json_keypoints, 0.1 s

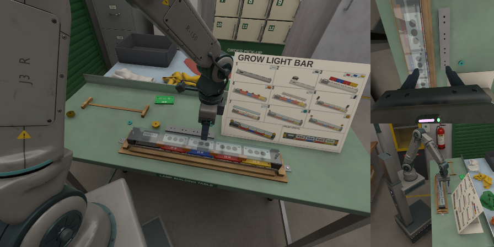R 187 -418 88, 0 0 -100, 77 -63 0, 68. Base. Camera -132 -162 509, 62 -35 -71, -48 -88 1
{"arm": {"points": [187.2, -418.9, 208.1, 153.0, -390.5, 88.2, 221.3, -446.5, 87.9]}, "base": [0.0, 0.0, 0.000]}

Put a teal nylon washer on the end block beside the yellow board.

{"arm": {"points": [222.2, -459.6, 200.0, 200.4, -441.4, 80.0, 244.0, -477.1, 79.9]}}
